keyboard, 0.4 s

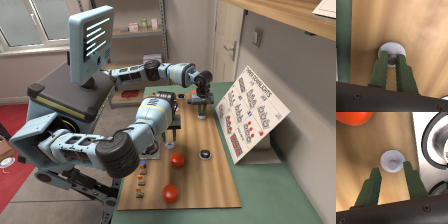R -40 586 621, 0 100 -1, -100 0 2, 36. L 141 605 829, -1 100 1, -100 -1 3, 14. Base. Camera 643, -5 57 82, 100 8 0

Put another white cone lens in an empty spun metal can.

R> a1 f18 w1 L> a70 r25 w5 x14
